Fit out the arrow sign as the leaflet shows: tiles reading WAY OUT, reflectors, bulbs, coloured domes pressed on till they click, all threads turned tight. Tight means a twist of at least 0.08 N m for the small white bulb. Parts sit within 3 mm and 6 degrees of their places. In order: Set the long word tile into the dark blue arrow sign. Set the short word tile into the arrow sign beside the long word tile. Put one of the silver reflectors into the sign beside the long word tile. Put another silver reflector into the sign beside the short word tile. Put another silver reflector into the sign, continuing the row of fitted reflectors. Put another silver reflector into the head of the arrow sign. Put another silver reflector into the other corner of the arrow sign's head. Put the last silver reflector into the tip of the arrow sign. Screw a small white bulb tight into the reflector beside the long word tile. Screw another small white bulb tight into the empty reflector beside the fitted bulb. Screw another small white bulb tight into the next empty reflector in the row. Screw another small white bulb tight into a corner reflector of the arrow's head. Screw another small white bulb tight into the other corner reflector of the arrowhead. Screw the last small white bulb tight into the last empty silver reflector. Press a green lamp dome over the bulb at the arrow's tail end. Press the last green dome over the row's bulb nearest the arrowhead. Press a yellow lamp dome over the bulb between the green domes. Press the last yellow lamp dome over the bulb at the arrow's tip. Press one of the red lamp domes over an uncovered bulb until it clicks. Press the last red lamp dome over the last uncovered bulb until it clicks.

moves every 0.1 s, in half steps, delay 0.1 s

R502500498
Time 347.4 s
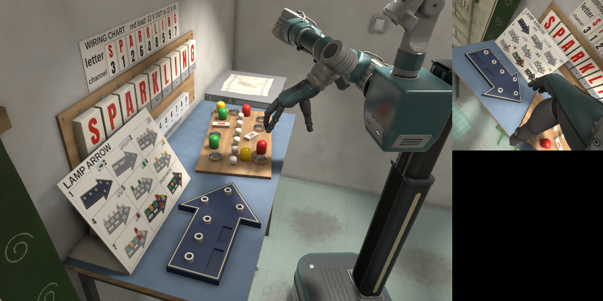C533 R548614456501600500400501495096t515488623i521606624m504606625r487607622l472604602e555565538

B502504504
B506513515
B512526529
B518538543
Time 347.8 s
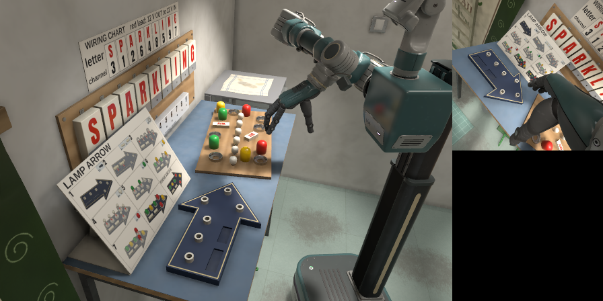C533 R547614451501600499400501492096t515488623i521606624m504606625r487607622l472604602e554565534

B523548554
B525555561
B525559565
B525558564
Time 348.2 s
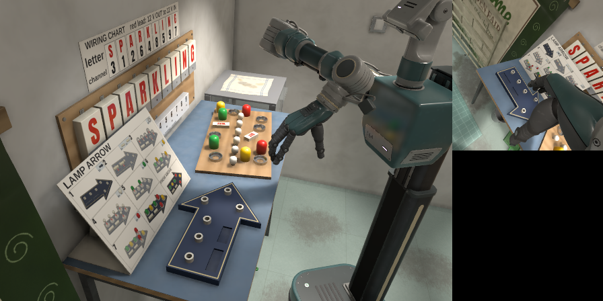C533 R548613415501600499403501476096t515488623i521606624m504606625r487607622l472604602e541565500

B523554560
B520546552
B516536541
B511524527
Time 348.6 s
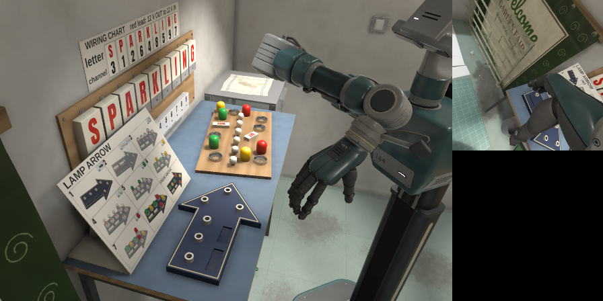C533 R555614374501600500408501460096t515488623i521606624m504606625r487607622l472604602e534565456

B505511512
hold
hold
hold
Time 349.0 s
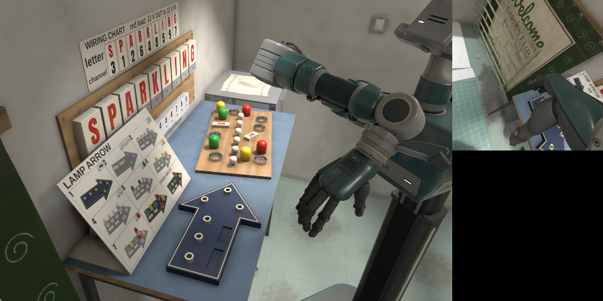C533 R556614368501600500410501457096t515488623i521606624m504606625r487607622l472604602e533565444

hold
hold
hold
hold
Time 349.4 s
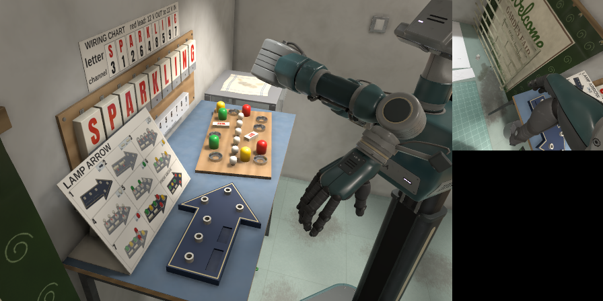C533 R557614367501600500410501457096t515488623i521606624m504606625r487607622l472604602e533565444

hold
hold
Ri501500500m501500500r500484501l500495502
Ri502500500r500456492l502471507
Ri502500500m502500500r502439465l506443491
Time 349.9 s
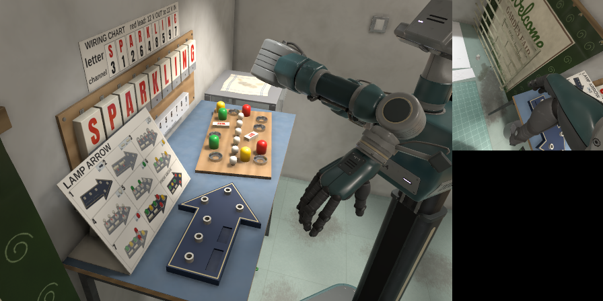C533 R557614367501600500410501457096t515488623i521606624m504606625r488602622l472603603e533565444

Rr503455448l507443463
Rl504470455
Rl500494469
Rl500502489
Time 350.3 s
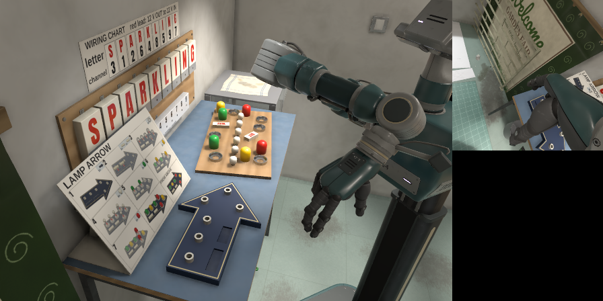C533 R557614367501600500410501457096t515488623i523606624m506606625r490540573l479537572e533565444

Rr500501496l501501496
R502504498500502498500
R502508502499504490500r500500498
R501514508497510480500r500500499e483508541
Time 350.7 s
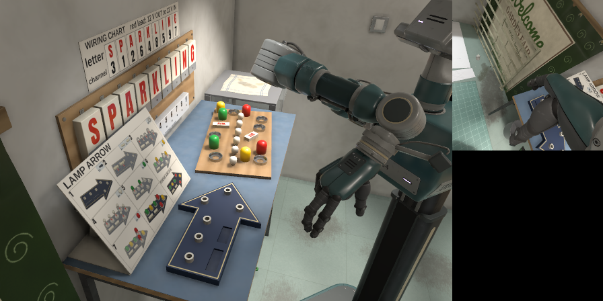C533 R557614367501600500409501458096t515488623i523606624m506606625r490540567l479539560e533565444

R501520516494516466500e480508557
R503524522491522453500e475516571
R504524526490530441500e470526582
R508520527487540431500e472532592
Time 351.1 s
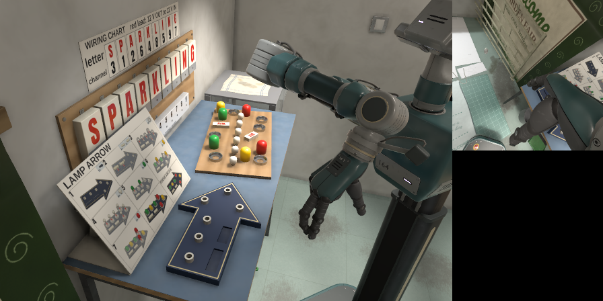C533 R558617371524597494408521467096t515488623i523606624m506606625r490540566l479539560e530567451

R510508525485548421500e475536605
R509494523484556411500e480542613
R499478518482564405500e488546621
R483464515481572400500e497550628
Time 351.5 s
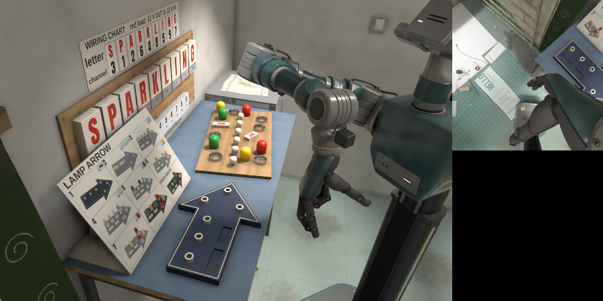C533 R561618375566568469426567491096t515488623i523606624m506606625r490540566l479539560e525573469

R465450514481578396500e507552631
R443442516483580395500e517554629
R418440521483578397500e528550626
R400446527483578401500e536548619
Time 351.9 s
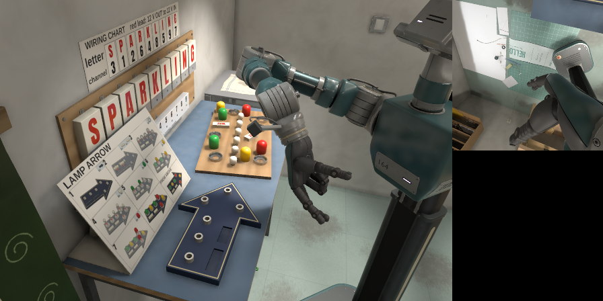C533 R554606377565508424492600504096t515488623i523606624m506606625r490540566l479539560e526583492

R387456539484574405500e541548607
R385470548486568411500e546544597
R388482553485560421500e546540585
R400492553487552431500e545534573
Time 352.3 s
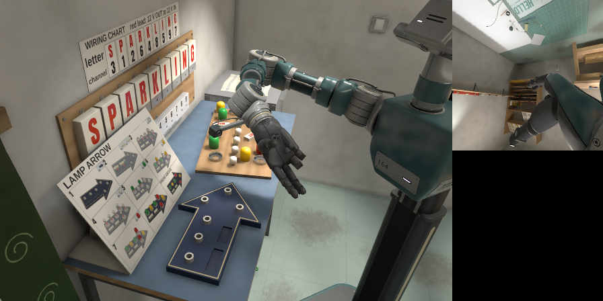C533 R529595385507472404555581480096t515488623i523606624m506606625r490540566l479539560e533591512

R416500551490542443500e540530559
R437504540491532457500e535522548
R460506527494522474500
R483504511497510488500
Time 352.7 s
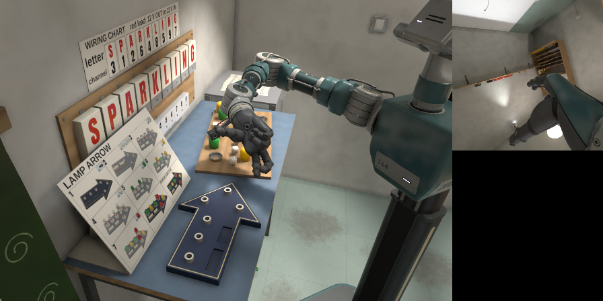C533 R509594396464470412573551454096t515488623i523606624m506606625r490540566l479539560e539595522

R496502502
hold
hold
hold
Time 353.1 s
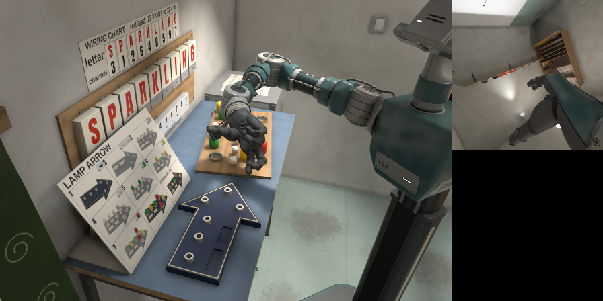C533 R506595398459471414573546450096t515488623i523606624m506606625r490540566l479539560e541596524

hold
hold
R504502496
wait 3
R500502498500502498500
R490504505499508492500
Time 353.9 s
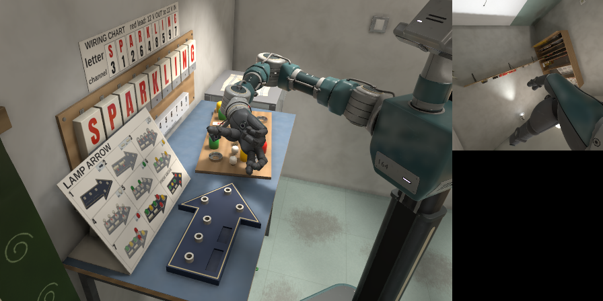C533 R506595398459471414573546450096t515488623i523606624m506606625r490540566l479539560e541596524

R470508522497516478500
R449514545493526461500
R427524569487538447500
R413538596484550433500
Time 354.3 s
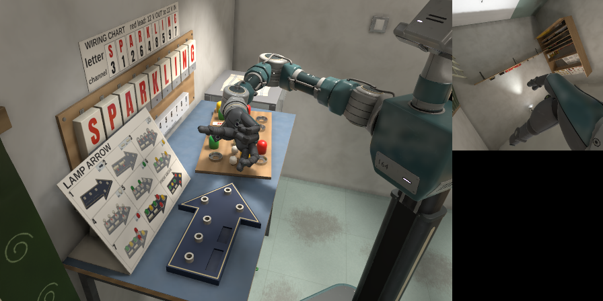C533 R500596403445476420573533440096t515488623i523606624m506606625r490540566l479539560e543598527

R406552624481558421500
R406570652476566412500
R414588681468576406500
R436602706464584401500
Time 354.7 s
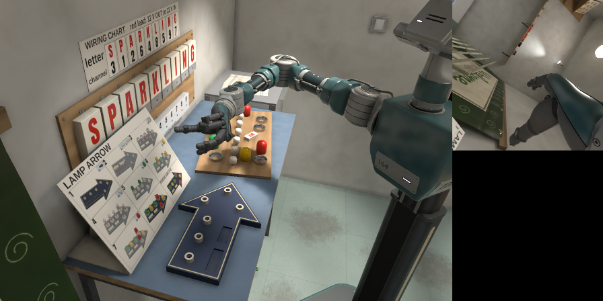C533 R479609430413508451548487413096t515488623i523606624m506606625r490540566l479539560e556602538

R465612724460588401500
R499614732456592405500
R533610731456598413500e618470536
R566600719457598419500e615456526
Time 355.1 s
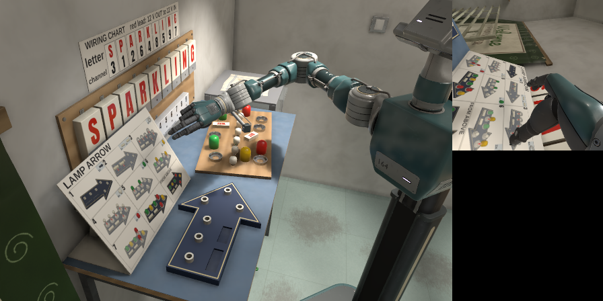C533 R471633478423563496467454418096t515488623i523606624m506606625r490540566l479539560e579601549

R589582698459596429500e601450513
R605562673462592439500e594448504
R610544648469586450500e582448497
R606530619475576458500e567452492
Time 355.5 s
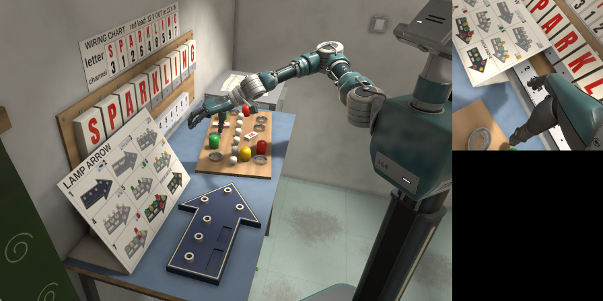C533 R491652522469594509407471477096t515488623i523606624m506606625r490540566l479539560e601592553

R592518590480564467500e547454489
R574510563486550475500
R553504540491536481500
R529502518495520490500
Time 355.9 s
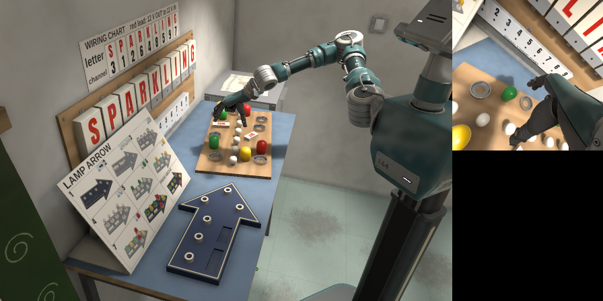C533 R512656543495600502404495527096t515488623i523606624m506606625r490540566l479539560e615583551

R510500505
hold
hold
R498502494
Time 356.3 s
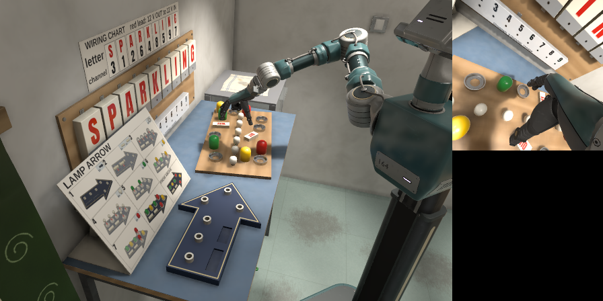C533 R516656546500600500407500536096t515488623i523606624m506606625r490540566l479539560e617581550

R498498496500502500500t500503501i500494501m500497500
R498484498500508500500t500508501i500488501m500491500
R496472506500518500500t500512501i500486501m500488500
R488474529500538498500t500512500i501488500m500488500
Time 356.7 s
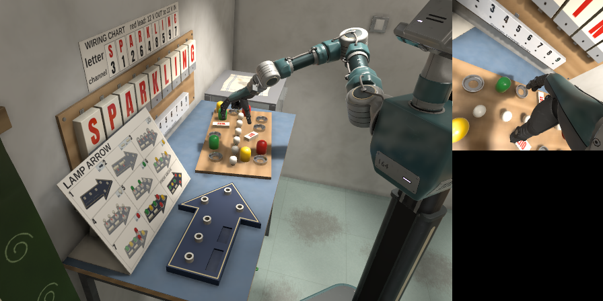C533 R516653546500600500408500539089t515494624i523595626m506600625r490540566l479539560e617581550

R478482557500554498500t500511500i501489500m500488500
R471492578500562498500t500512500i500489500m500488500
R468498590500564500500t500514500i500489500m500488500
R468506596502566500500t500512500i500495500m500489500
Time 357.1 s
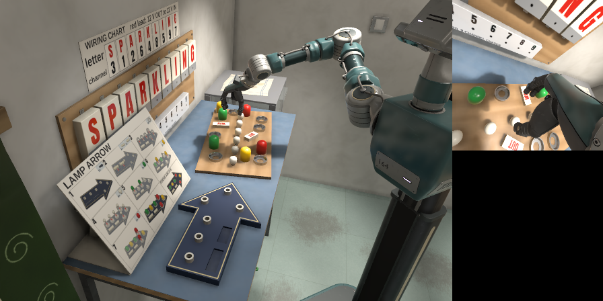C533 R511650560500600500430501571058t515509624i524581626m506584625r490540566l479539560e611581551

R470516592502566500500t500503500i500496500m500495500
R473544576500564498500t500502500m500497500
R480568557500564498500t500503500i500496500m500498500
R488578531502564498500t501514498i499492499m500493498r500500497l500500498
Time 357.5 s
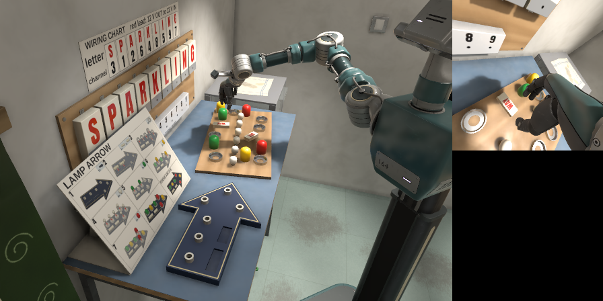C533 R506655578500600499470501595044t515517624i524575626m506576625r490540566l479539560e597585552

R495570512502558500500t500502500i500499500m500498500r500500499l500499500
R498542500502536500500t500497500i500503500m500501500r500500501
R500516496t499494501m500503501l500500501
hold
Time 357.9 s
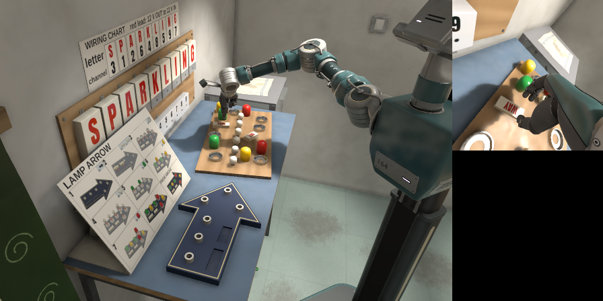C533 R504667582500600500504500600038t515520624i524574625m506574625r490540566l479539560e583591550

hold
hold
hold
R498500496
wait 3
R510504497500502500500
